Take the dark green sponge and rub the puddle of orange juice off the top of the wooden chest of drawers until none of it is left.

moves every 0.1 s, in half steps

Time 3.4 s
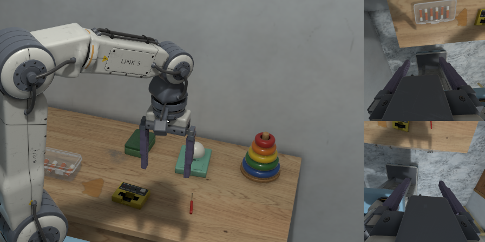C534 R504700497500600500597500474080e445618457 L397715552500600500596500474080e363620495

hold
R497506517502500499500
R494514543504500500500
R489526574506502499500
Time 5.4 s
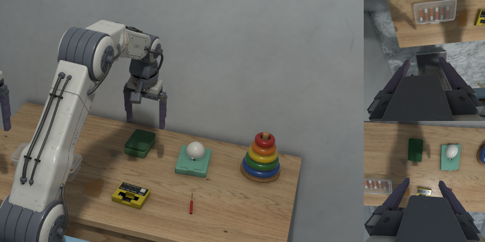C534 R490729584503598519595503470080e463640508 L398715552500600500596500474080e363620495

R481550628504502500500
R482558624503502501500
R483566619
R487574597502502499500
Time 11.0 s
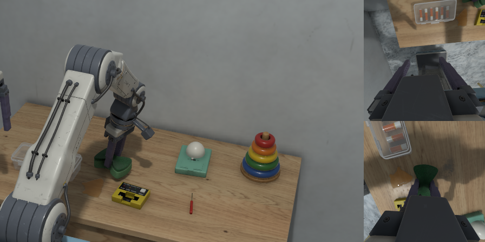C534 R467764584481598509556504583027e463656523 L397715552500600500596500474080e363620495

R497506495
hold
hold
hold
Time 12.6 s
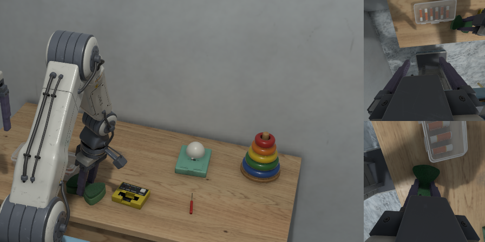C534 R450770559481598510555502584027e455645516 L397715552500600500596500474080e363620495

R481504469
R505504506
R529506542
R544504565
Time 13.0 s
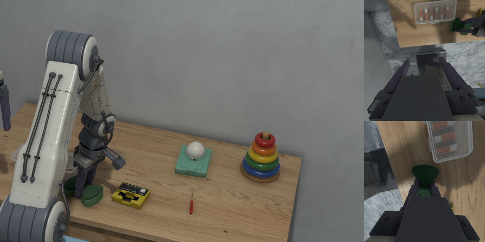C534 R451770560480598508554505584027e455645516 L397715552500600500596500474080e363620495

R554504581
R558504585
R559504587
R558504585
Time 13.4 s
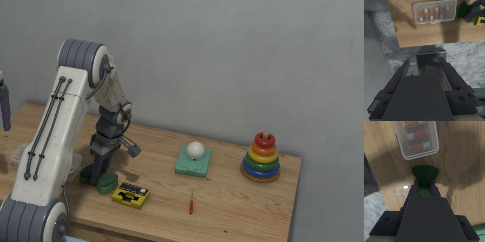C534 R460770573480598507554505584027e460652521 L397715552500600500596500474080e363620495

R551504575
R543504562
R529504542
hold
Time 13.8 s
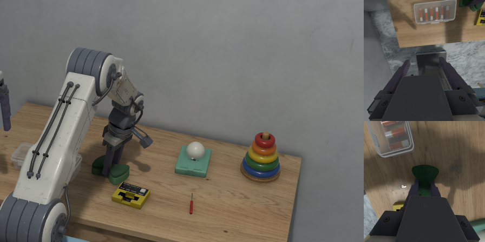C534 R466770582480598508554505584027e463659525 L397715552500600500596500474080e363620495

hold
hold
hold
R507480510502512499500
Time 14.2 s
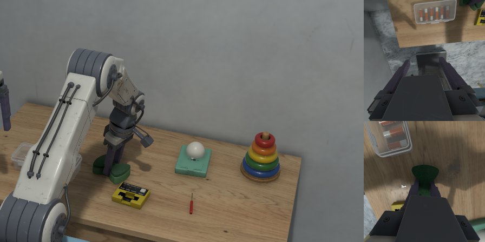C534 R466770583480598508555504584027e463659525 L397715552500600500596500474080e363620495

R512456516502522499500
R517442527502526499500
R520446533500526500500
R521462534500530500500
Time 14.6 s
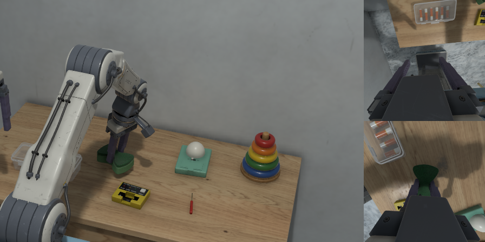C534 R469761588482598511566504575027e463656523 L398715552500600500596500474080e363620495

R519478531500536500500
R516486528500540500500
R516490528500544500500
R516492530500544500500
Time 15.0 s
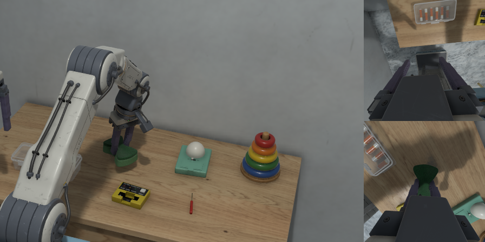C534 R472759592485598515582504557027e463657523 L397715552500600500596500474080e363620495

R520494533500544500500
R523496538500544500500
R524496542500546500500
R525498543502546499500
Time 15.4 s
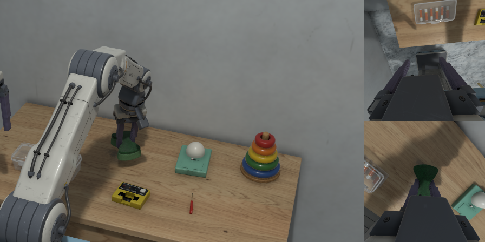C534 R475758599489598518594504534027e464660525 L398715552500600500596500474080e363620495

R524500542502544499500
R523502538500544500500
R522504536500544500500
R520506533500544500500
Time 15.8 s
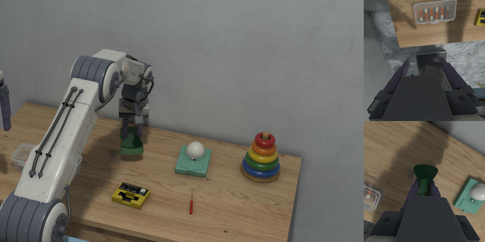C534 R479759605494598520600504509027e464665528 L398715552500600500596500474080e363620495

R519506531500544500500
R517508527500542500500
R517512527500540500500
R519524531501534497500
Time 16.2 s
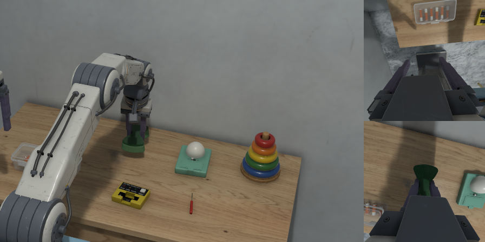C534 R482760610499598521599504484027e464670530 L397715552500600500596500474080e363620495

R522536536502530499500
R519546531502524499500
R512546521500520500500
R507534510500514500500
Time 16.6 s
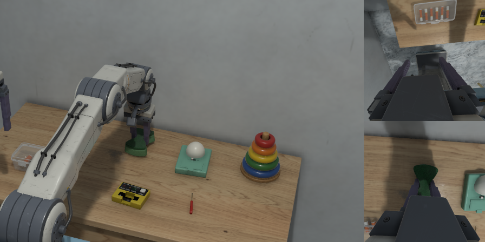C534 R485767615503598521596504471027e465681534 L398715552500600500596500474080e363620495

hold
hold
hold
hold
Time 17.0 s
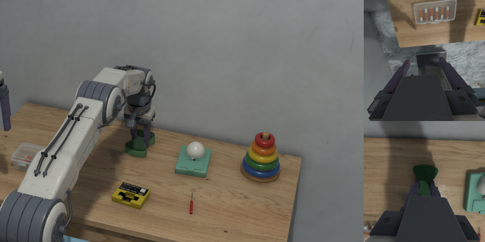C534 R485769615503598521595504469027e465683534 L397715552500600500596500474080e363620495

hold
R500500500500500500540
R500500500500500500540
R500500500500500500530
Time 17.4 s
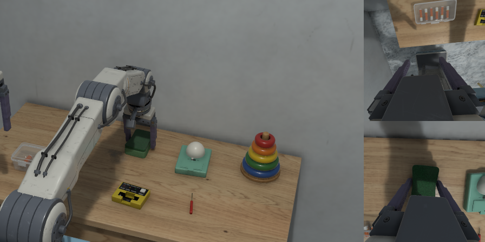C534 R485769615503598521595504469079e465684534 L397715552500600500596500474080e363620495

hold
hold
hold
R500488500
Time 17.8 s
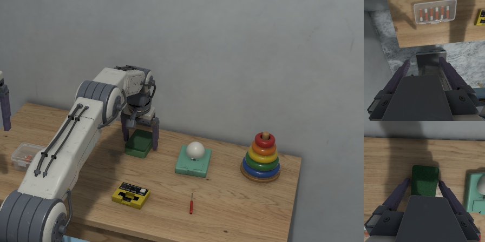C534 R485769615503598521595504469080e465684534 L398715552500600500596500474080e363620495

R500470500
R500444500
R500422500
R500408500
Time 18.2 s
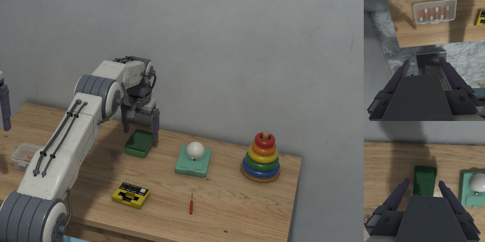C534 R485759615503598521595504469080e464679533 L398715552500600500596500474080e363620495

R500400500
R500406500
R499416498
R499440498
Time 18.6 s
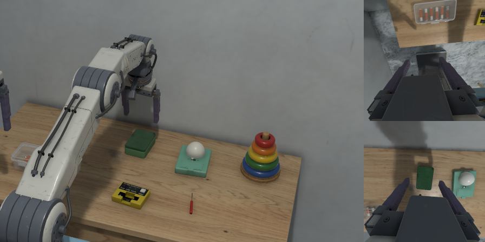C534 R485744615503598521595504469080e464673532 L398715552500600500596500474080e363620495

hold
hold
hold
hold
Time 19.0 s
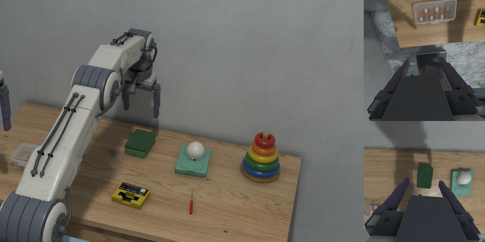C534 R485741615503598521595504469080e464672531 L397715552500600500596500474080e363620495

R500500500
hold
hold
hold
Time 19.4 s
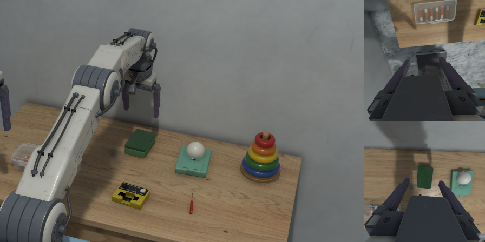C534 R485741615503598521595504469080e464672531 L398715552500600500596500474080e363620495

hold
hold
hold
hold
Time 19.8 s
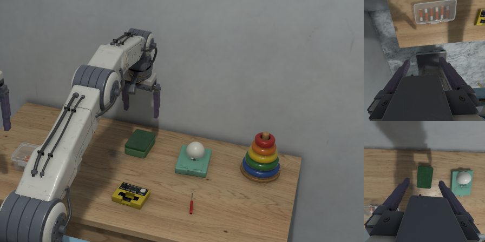C534 R485741615503598521595504469080e464672531 L398715552500600500596500474080e363620495

hold
hold
hold
hold
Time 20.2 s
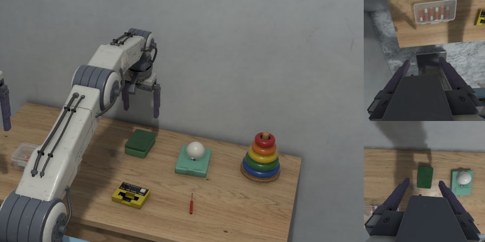C534 R485741615503598521595504469080e464672531 L398715552500600500596500474080e363620495

done
